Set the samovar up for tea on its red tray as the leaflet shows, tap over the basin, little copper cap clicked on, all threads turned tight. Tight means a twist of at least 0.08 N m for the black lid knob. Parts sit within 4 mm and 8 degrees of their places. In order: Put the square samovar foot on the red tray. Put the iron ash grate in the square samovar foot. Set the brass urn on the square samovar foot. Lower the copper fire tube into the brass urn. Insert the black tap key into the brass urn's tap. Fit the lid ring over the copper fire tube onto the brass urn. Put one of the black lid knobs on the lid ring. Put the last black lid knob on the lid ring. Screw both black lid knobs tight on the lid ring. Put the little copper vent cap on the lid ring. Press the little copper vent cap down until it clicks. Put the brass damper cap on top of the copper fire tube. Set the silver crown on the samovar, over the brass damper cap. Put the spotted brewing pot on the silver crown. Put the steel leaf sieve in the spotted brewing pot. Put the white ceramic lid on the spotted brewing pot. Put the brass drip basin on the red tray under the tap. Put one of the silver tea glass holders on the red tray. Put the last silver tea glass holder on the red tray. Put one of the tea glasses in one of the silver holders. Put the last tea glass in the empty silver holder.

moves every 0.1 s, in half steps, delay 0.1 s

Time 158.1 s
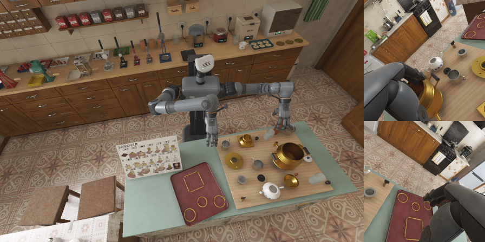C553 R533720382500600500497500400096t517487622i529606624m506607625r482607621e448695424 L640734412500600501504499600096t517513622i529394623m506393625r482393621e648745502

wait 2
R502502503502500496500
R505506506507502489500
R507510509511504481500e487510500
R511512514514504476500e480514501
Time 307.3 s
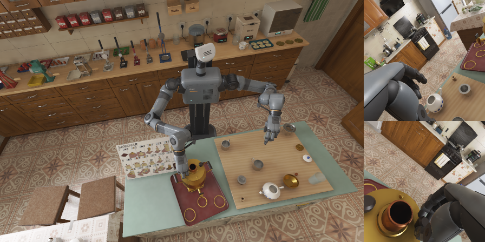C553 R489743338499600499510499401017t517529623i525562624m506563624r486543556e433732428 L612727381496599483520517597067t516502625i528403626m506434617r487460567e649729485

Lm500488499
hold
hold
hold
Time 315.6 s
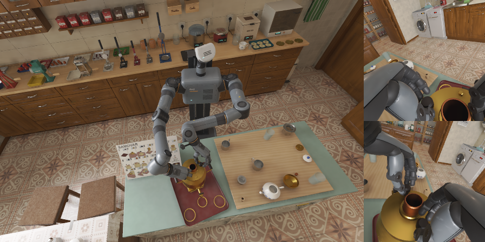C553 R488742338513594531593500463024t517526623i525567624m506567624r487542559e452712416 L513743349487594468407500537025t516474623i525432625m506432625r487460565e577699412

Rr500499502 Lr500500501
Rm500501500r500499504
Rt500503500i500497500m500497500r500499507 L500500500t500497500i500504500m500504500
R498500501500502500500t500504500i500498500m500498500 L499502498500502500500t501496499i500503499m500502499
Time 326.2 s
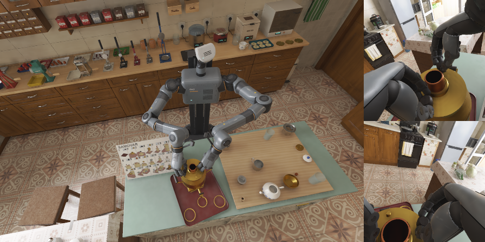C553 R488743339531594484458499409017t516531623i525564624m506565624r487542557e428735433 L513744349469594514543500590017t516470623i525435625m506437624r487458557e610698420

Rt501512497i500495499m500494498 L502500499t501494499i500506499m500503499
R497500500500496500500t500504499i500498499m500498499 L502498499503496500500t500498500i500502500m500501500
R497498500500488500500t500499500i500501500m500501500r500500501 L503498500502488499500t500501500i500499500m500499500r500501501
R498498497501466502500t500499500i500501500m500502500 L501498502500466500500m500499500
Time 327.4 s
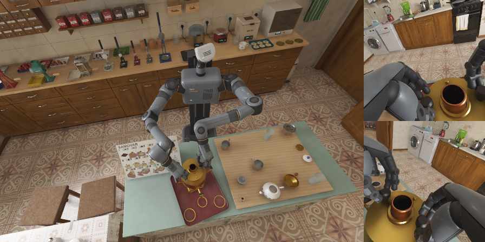C553 R487743338525594522566500425023t516528623i525567624m506567624r486543557e432725426 L512743348474594478434499575026t516474623i526431625m506433625r487459559e592695414

R504498499500442500500 L497500502502442499500r500500503
R501498502498466501500i500499500r500499500 L498500504500466497500r500500503
hold
L500500503502498499500
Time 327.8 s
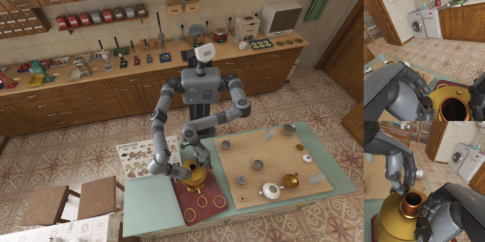C553 R487742338515594531591499459023t516527623i525567624m506567624r486542557e449713417 L512743348485594469409500541026t517474623i525431625m506432625r487459564e577696412

Rt500499500i500501500m500501500r500499503
Rt501501501i500500501m500499501r500499509 L500500500t500498500i500502500m500502500r500500502
R500502500t501502499i500501500m500500501r500499509 L500502500t500495500i500505500m500505500
R502504499t502514497i500495499m500494499r500500504 L500502500
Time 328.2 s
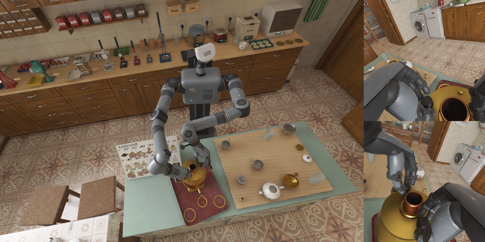C553 R487742338513594531592500461023t516527624i525567624m506567624r487541561e449713417 L512743348487594469408500539026t517474623i525432625m506432625r487459566e577696412

Rt503526491i499487496m500488495r500501498 L500504500t500497499i500501499m500501499
R500502500500502500500t503529489i499485496m500485494r500500497 L502504499500502500500t501490497i500503499m500503498r500500498
R500502500500522500500t503526490i499487496m500486494r500500497 L502504499500522500500t502483495i500507498m500506497r500500497
R497502500500546500500t502523491i499489497m500487495r500500497 L503502498500546500500t502478492i499510497m500509496
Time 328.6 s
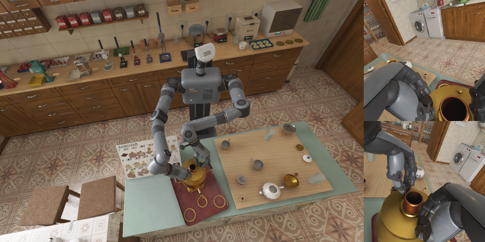C553 R487743338514594531592500461016t517532623i525564624m506565624r487541563e449714417 L512744348487594469408500540020t517471623i525434624m506436624r487459567e577696412

R494502502500568500500t502521492i499490497m500489495 L504500499498568501500t502475491i499513496m500511496r500500497e582492509
R495502504502584499500t502519493i499491497m500490496r500500497 L506502498498584501500t502475491i499514496m500512496r500500497
R497502505502596499500t502516495i499492498m500491497 L506502498501596502500t502476491r500500497
R497502505500604500500t501514496i499493498r500501497 L506500495501604502500t502478492i499512496m500510496r500500497e595506529
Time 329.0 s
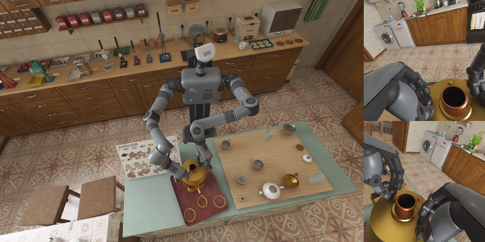C553 R487743338526594521564500423016t517532623i525564624m506566624r487541560e432726426 L512744348474594478436500577016t517469623i525435624m506437623r487459563e593695414

R498502504499604498500t501513496i500494498m500492497e466530537 L503502495500606500500t502481494i499511497m500508497r500500497e576502531
R501504504499602498500t501513496 L503502495500604500500t502483494i499509497m500507497e553496524
R500502503500590500500t501512496m500493497r500501499 L503502495498590501500t501485496i499508498m500506498r500499497e527492514
R500502500500574500500t501513496 L502500496500572503500t501487496
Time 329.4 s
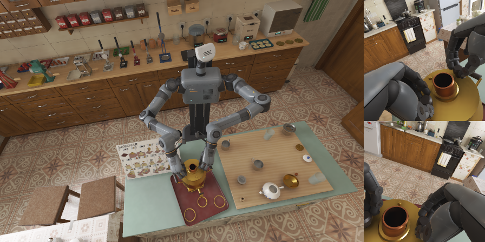C553 R488743339534594497493499400017t517531623i525564624m506565624r487542557e423732435 L513744349467594504508499600017t517469623i525435624m506437624r487459559e608696420

R500502500500546500500t501515495m500492497 L502500496500546503500i499508498m500505498
R497502500500518500500t501518494i499493498m500492497 Lt500489497r500499499
Rt502519494i499492498m500491497 L500500500500504500500i499507498
hold
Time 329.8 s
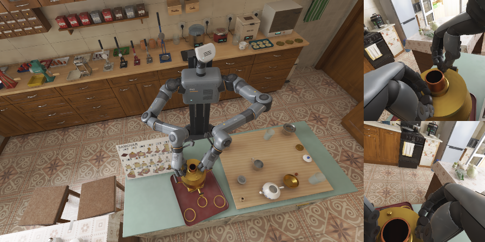C553 R488743339531594484458499409017t517531623i525564624m506565624r486543557e427734433 L513744348468594515542500591017t517469623i525435625m506436624r487458557e610696420

hold
R499500498501496502500t501517495i499493498m500492497 L501498502500496500500t500490497m500505498
R499498498501488502500t500508498i500497499m500496499 L501498502500488500500t500495499i500503499m500502499
R496498498500468500500t500499500i500501500m500501500 L501498502502468499500t500501500i500499500m500500499
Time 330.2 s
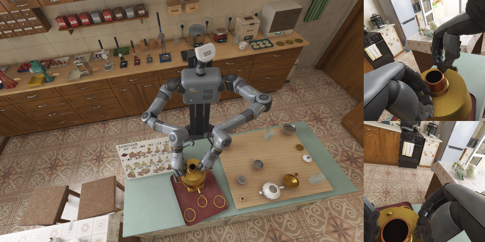C553 R488743339531594485459499409017t517531623i525564624m506565624r486543557e427734433 L513744348468594514542500591017t517469623i525434625m506436624r486458557e610696421

R495498497502444499500 L500498503502444499500m500499500
R495498497502422499500t500499500i500502500m500502500 L498498504500422500500t500502500i500498500m500499500
R496498495500408500500t500499500m500502500 L497498505500408500500t500502500i500498500m500498500e462488484
R499498493499400498500 L494498505500400500500
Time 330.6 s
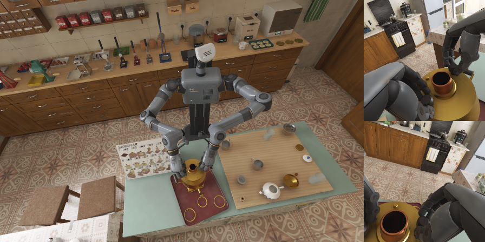C553 R487743339534594499495500400021t518529623i525566624m506566624r486543557e424732434 L513744349466594502504499600021t517472623i525433625m506435624r486458557e609694420

R501498492499396498500 L494500502500396500500r500500501e412488470
R502498493499398498500 L494502502500400500500t500501500i500501500r500501505
R503496495499406498500 L494500502502408499500t500501500i500501500m500499501
R506496498499422498500m500499500 L497500502502422499500r500501505e405502486
